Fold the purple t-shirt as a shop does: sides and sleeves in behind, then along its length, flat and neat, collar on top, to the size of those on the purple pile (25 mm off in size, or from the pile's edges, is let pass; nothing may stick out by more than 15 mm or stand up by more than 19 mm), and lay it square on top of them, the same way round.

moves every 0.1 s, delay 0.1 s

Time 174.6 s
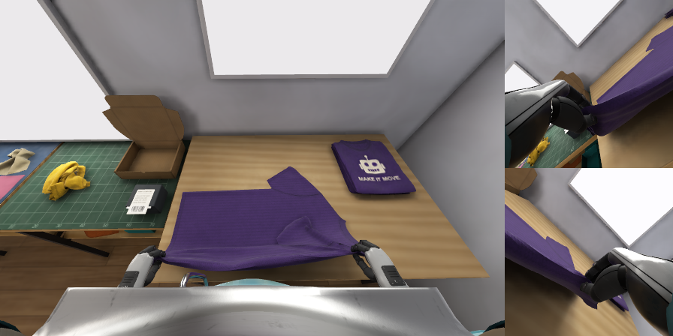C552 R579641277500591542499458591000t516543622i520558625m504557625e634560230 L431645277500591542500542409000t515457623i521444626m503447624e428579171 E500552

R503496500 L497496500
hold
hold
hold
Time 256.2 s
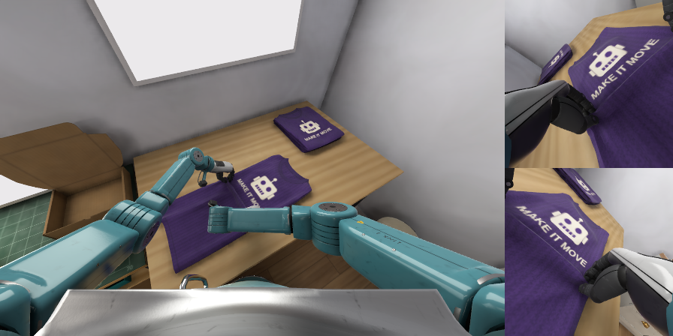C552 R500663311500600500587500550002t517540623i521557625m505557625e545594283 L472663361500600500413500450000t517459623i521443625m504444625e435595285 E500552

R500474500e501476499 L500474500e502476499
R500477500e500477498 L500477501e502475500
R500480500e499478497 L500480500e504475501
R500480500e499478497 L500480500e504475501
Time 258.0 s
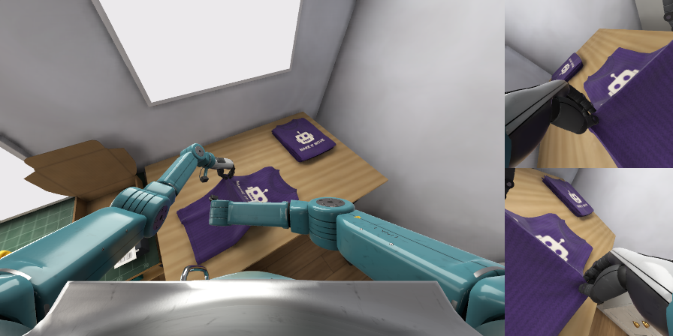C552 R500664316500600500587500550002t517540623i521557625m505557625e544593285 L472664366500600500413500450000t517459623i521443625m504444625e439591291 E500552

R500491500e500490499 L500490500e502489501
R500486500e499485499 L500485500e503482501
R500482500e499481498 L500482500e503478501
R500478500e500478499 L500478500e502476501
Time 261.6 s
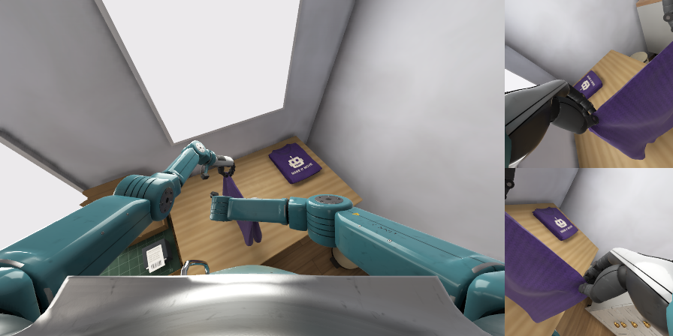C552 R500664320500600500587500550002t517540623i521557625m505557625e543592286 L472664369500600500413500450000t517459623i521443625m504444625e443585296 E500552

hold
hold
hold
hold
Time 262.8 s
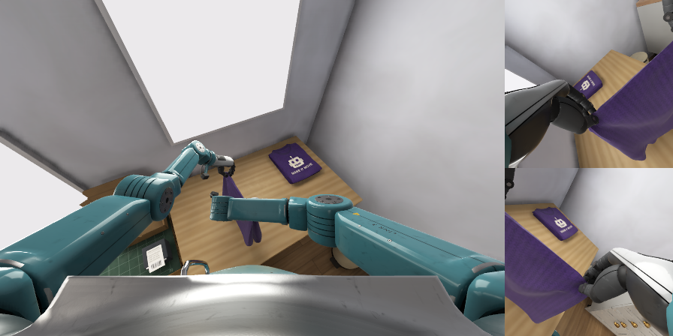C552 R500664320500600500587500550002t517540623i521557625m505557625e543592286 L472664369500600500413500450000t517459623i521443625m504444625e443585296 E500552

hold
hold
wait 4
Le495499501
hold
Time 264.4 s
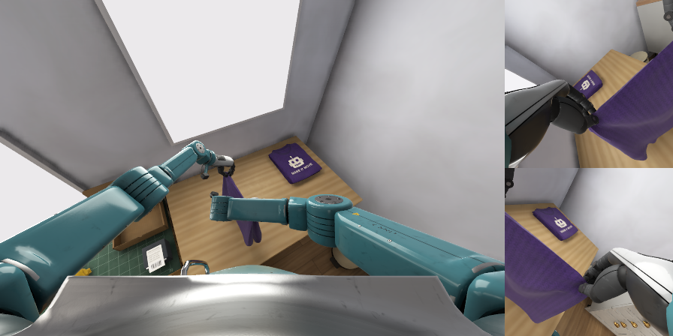C552 R500664320500600500587500550002t517540623i521557625m505557625e543592286 L472664369500600500413500450000t517459623i521443625m504444625e439583298 E500552

Le497495504
hold
Le497495504
hold
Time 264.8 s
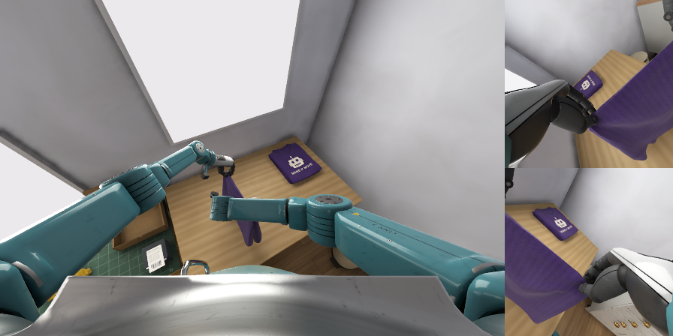C552 R500664320500600500587500550002t517540623i521557625m505557625e543592286 L472664369500600500413500450000t517459623i521443625m504444625e438581299 E500552

hold
R501499500 L500500500
R502499501501499500500 L500500500500499500500
R503499502501498500500
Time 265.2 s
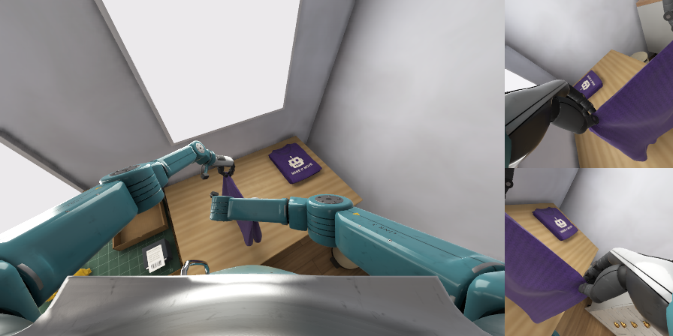C552 R501664320500600500587500550002t517540623i521557625m505557625e543592287 L472664369500600500413500450000t517459623i521443625m504444625e438581300 E500552

R504499503500498500500 L500499500500498500500
R505498504500497500500 L499498501500497499500
R505498505500496500500 L499498502500496499500e489498500
R507498506501496499500 L500498501501495499500e486497502
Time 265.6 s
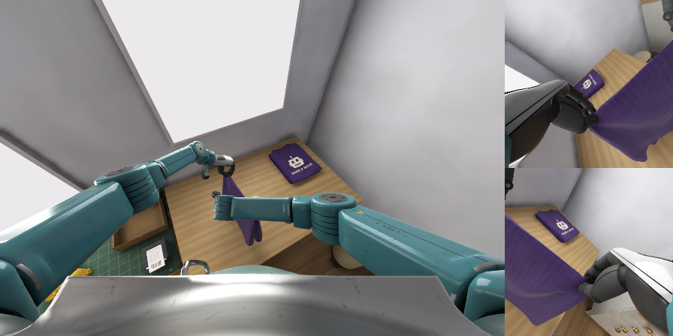C552 R502664321500600500585500553002t517540623i521557625m505556625e546592287 L472664369501600500415501447000t517459623i521443625m504444625e435581299 E500552

R508498507501495498500 L499498501501495499500
R509497508501494498500 L499497501501494498500
R510497508501494498500 L500497502501494498500
R510497509502493498500 L500497502502493498500
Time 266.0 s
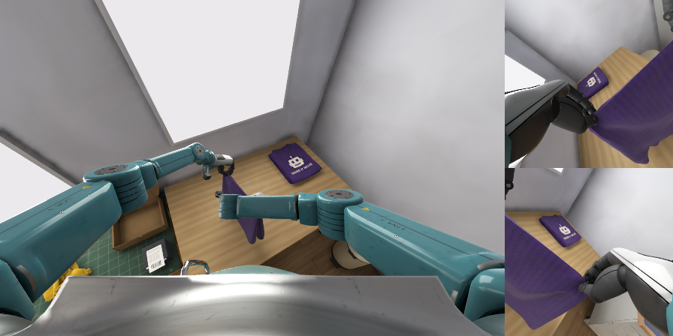C552 R506663324502600502580497560002t518540623i521557625m505556625e549591289 L472663370502600501420503440000t517459623i521443625m504444625e430580299 E500552

R512497511502492498500 L500496501502492498500
R513496512502492498500e516500502 L499496500502492497500
R513496513503491497500e516501501 L500496500503491497500
R513496513503490497500 L500496500503490497500i498527486
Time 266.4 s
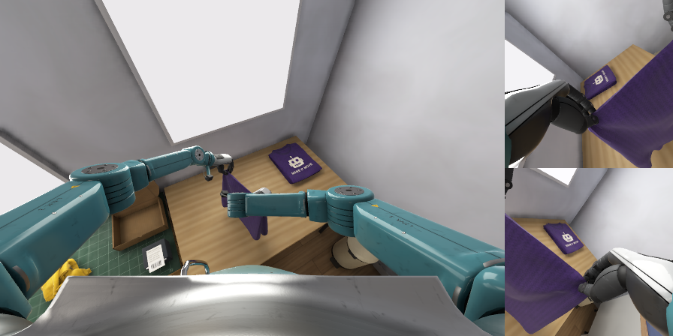C552 R511661329505600505573493568002t518540623i521558625m505556625e555590291 L472661371505600505427507432000t517459623i521443626m504444625e424579299 E500552

R512496514503491497500 L500496501504491497500m501515492
R511496513503492497500 L500497500503492497500e493490503
R511496512504493497500 L502497499502493497500
R511496511504492498500 L503497498503493497500
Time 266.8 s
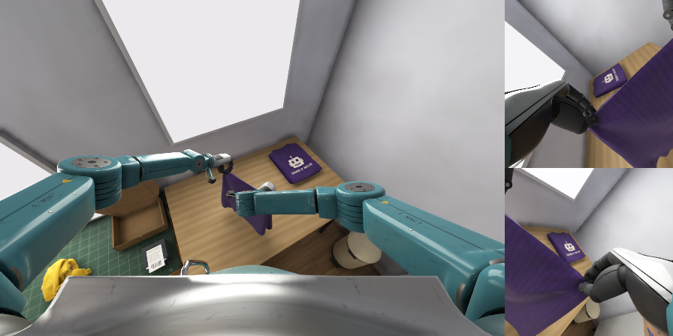C552 R516660335509599510563486576001t519541623i521558625m505556625e561589292 L472660371508599511437514424000t517459623i521443625m508444625e419574300 E500552

R511497511504492498500 L503497498504492497500e488520484
R511497513504491497500 L500496499504490497500
R511496514505491497500 L501495500505490497500
R512496515505490497500 L501496500505490497500
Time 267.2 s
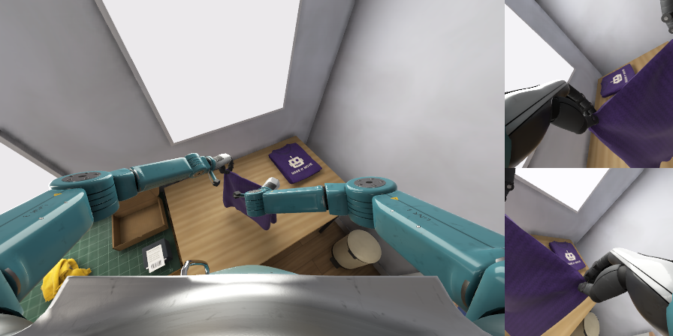C552 R521658341511598518552479583001t519541623i521558625m505556625e566587294 L473658371511598517447520417000t517459623i521443625m508443626e416580295 E500552

R513496516505490497500 L502496500506490498500
R512496516506491497500 L503496499506490498500
R511496515506491498500e512491504 L504496498507490497500
R511495515506490498500 L504496498507491498500m497515492
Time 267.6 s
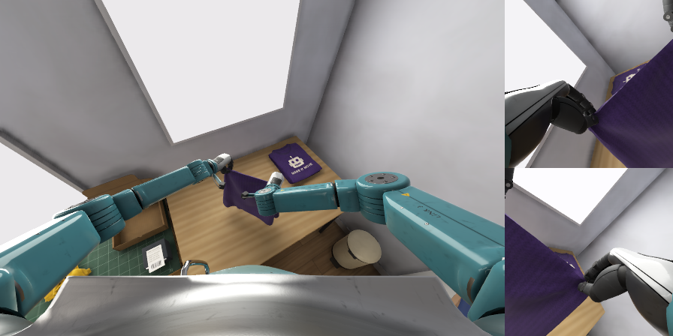C552 R526656347512596527539471587001t520541623i521558626m505555625e572584295 L474656371512596526461529413000t517459623i521443625m508443626e415591286 E500552

R511495516506490498500i498472486 L504496498507491498500
R511496516507490498500 L505496498507490498500
R511497516507490498500 L505497497507490498500
R511496516507490498500t500534481m500487494 L506497497507490499500
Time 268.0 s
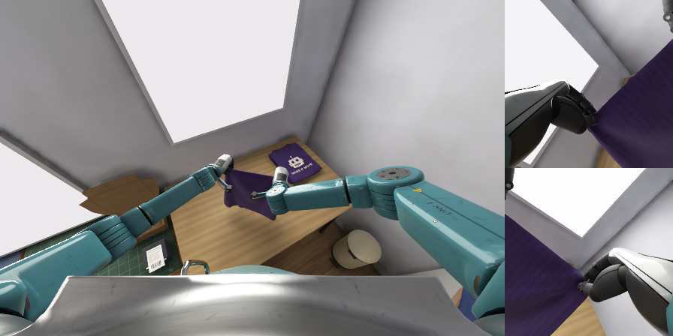C552 R531655354510592537525461589001t521541623i522558626m505555625e578581296 L476655370511592536475538411000t516458623i521443625m506443626e420600277 E500552

R510496516507491499500 L506496497507490499500
R510496516507491499500 L507496498508490499500
R510497516508490499500t500535480e509494501 L507496498508490499500
R510497516508490499500 L507497497508491500500
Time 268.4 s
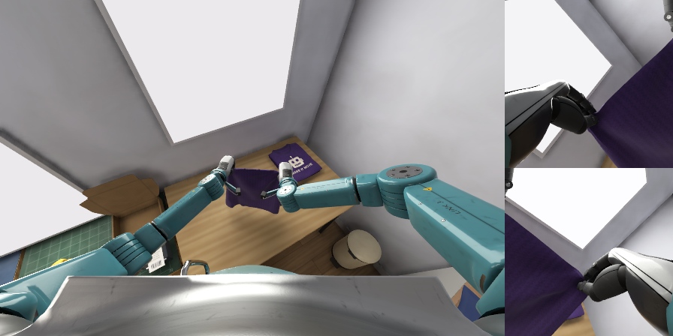C552 R535653362507588547512452587000t522541623i522558626m506555625e582579296 L479653369507588547488548413000t516458623i521443625m506443626e429607269 E500552

R508497515507491500500 L507497497508491500500
R508498514507492500500m499487493 L507498497507491500500
R507499513506492500500 L507500498506492500500e520502495
R506501512506493500500i497471485 L506501498506493501500e516500498
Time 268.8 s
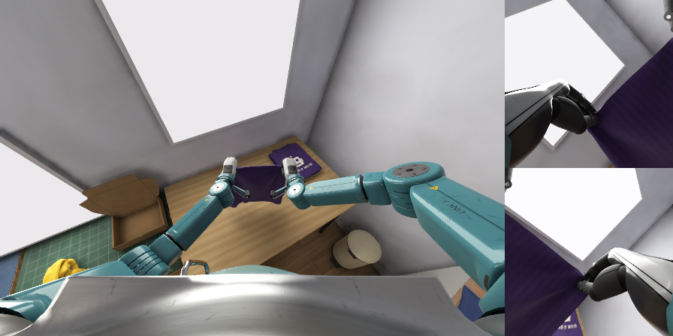C552 R538652368501582557501443582000t522542623i522559626m506555625e585577296 L481652369501583556500556417000t515458623i521443625m506443626e439610263 E500552

R505500512506494500500 L506500499506493501500
R504500510505494501500 L506500498505494501500
R504500509504494501500 L505500499505495501500
R504500507504496501500 L504500499504495500500
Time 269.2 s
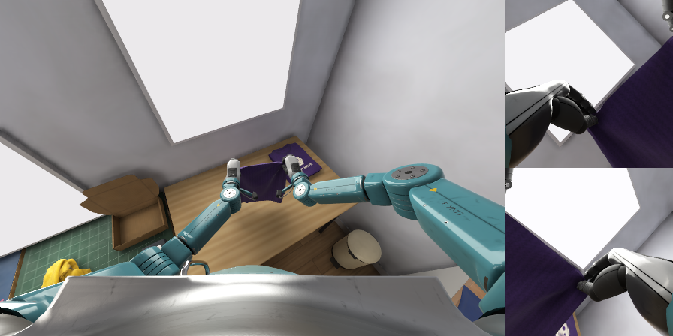C552 R540652373494578562493437578000t522542623i522559626m505554625e586578295 L483652368494578562507562422000t515458623i521443625m506443626e445610262 E500552

R503500506503497500500 L504500499503496500500
R502500505503497500500e501505497 L504500499502497501500e502498505
R502500504502497500500e502506496 L502500499502498501500e499498506
R502500502502498501500 L500500500502498500500e498498505
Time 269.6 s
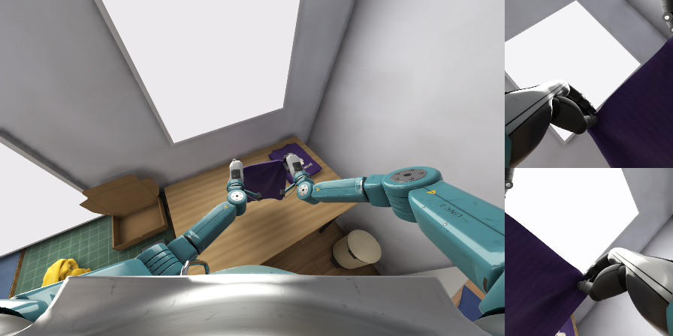C552 R541652376491575565490434574000t522542623i522559626m505554625e585579294 L485652368491575565510566425000t515458623i521443625m506443626e448610263 E500552

R501499502 L501500500e499498504
Le499499503
hold
hold
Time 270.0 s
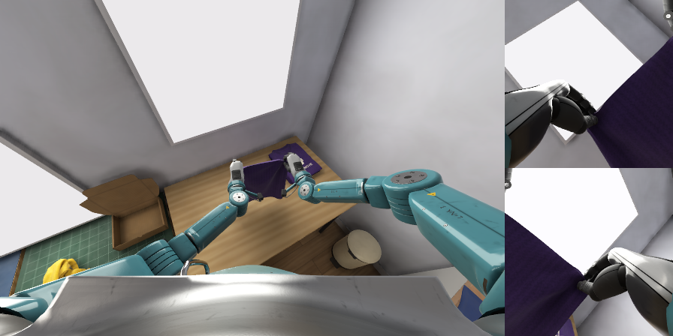C552 R541652377490574566489433573000t522542623i522559626m505554625e586580294 L485652368490574566511567427000t515458623i521443625m506443626e448609265 E500552

hold
hold
hold
hold
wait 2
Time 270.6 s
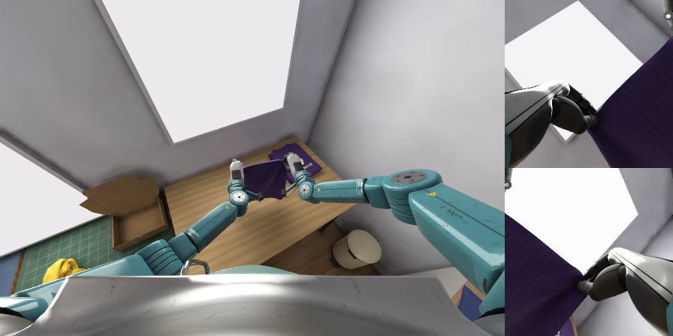C552 R541652377490574566489433573000t522542623i522559626m505554625e586580294 L485652368490574566511567426000t515458623i521443625m506443626e448609265 E500552

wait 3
L500499500
hold
Re503501500 Le499504499
hold
Re506502501 Le498509498
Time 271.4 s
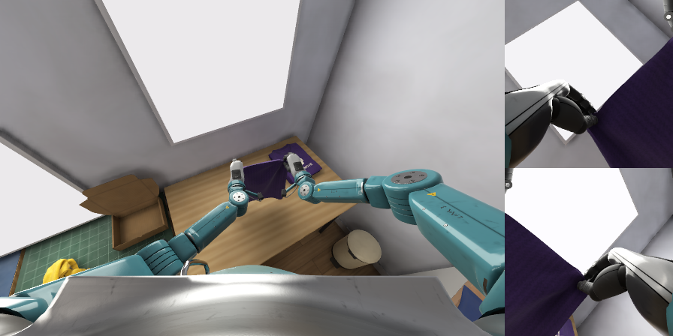C552 R541651376490574566489433573000t522542623i522559626m505554625e586580294 L485651368490574566511567426000t515458623i521443625m506443626e447609265 E500552

Re507502502 Le498510497
Re507503502 Le497512497
Re507503502 Le497511498
Re508504501 Le498512498
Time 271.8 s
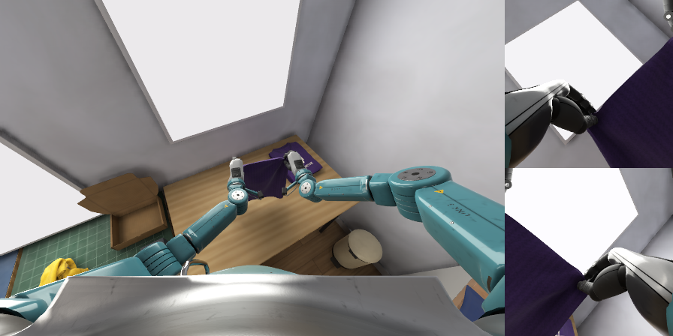C552 R541648376490574566489433573000t522542623i522559626m505554625e588578294 L485648368490575566511567426000t515458623i521443625m506443626e447610264 E500552

R500499500e508504501 L500499500e498514497
Re508504502 Le498515497
Re509505502 Le498516498
R500499500e509505501 Le498517498
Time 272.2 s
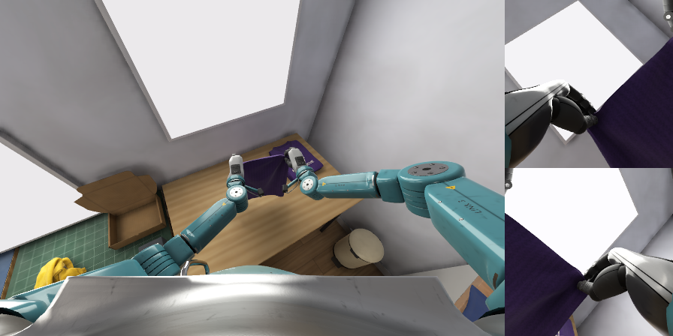C552 R541643376490574566489433573000t522542623i522559626m505554625e591574295 L485643368490575566511567426000t515458623i521443625m506443626e446610263 E500552

Re509506501 Le498518498
Re509507501 Le498519499
Re509507501 Le499520499
Re509507501 L500499500e499521500
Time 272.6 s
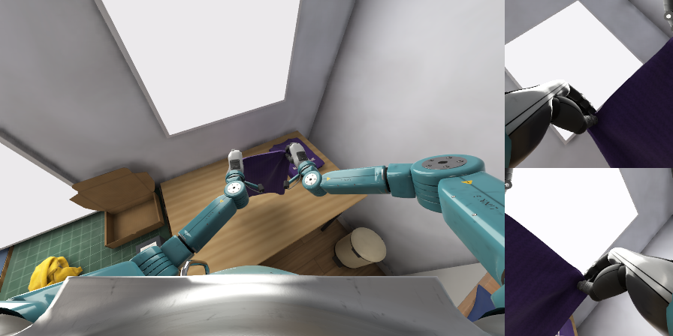C552 R541636376490574566489433573000t522542623i522559626m505554625e595570295 L485636368490575566511567426000t515458623i521443625m506443626e445610262 E500552

Re509508501 Le499521500
Re509508500 Le499521501
Re509508500 Le500521502
R500499500e508509500 Le500521502
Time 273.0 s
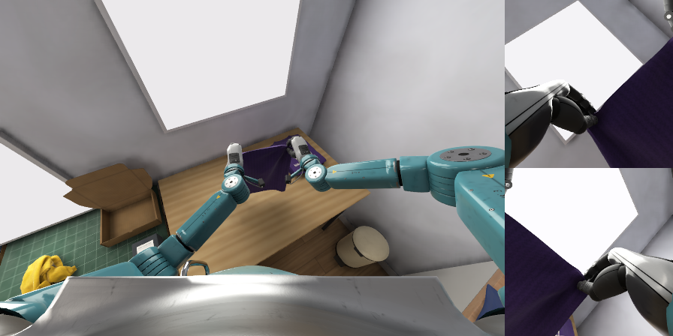C552 R541627376490574566489433573000t522542623i522559626m505554625e599564295 L485627367490575566511567426000t515458623i521443625m506443626e444610262 E500552

Re508509500 Le500520503
Re507509500 Le501520503
Re507509500 Le501520504
Re507509500 Le502520504
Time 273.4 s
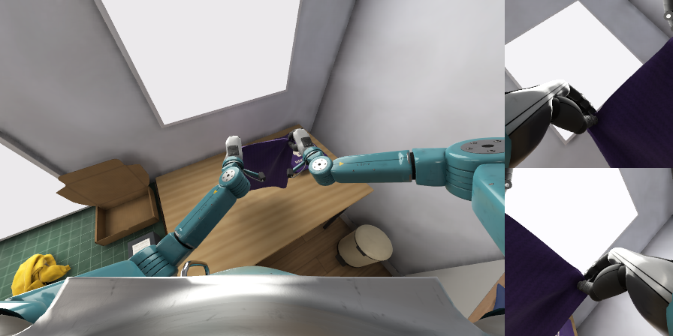C552 R541618376490574566489433573000t522542623i522559626m505554625e602559295 L485618367490574566511567426000t515458623i521443625m506443626e444610263 E500552

Re507509500 Le502520505
Re506509500 Le502520506
Re506509500 Le502520507
Re506510499 Le503520507
